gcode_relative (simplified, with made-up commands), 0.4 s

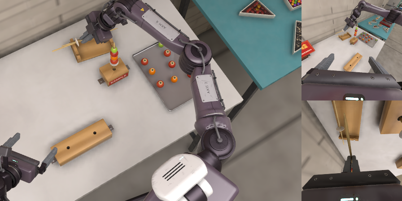R 703 -333 971, 41 44 -80, -88 42 -22, 3. L 488 102 1174, 20 -81 -55, -95 -29 8, 110. Base. Camera 93 235 2405, 17 -35 -92, -78 -62 9

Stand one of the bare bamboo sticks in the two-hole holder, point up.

T1 G91 G1 X8.5 Y42.3 Z47.8 A-8.2 B-10.0 C13.6 S0.0
T2 G91 G1 X-0.2 Y-0.2 Z0.1
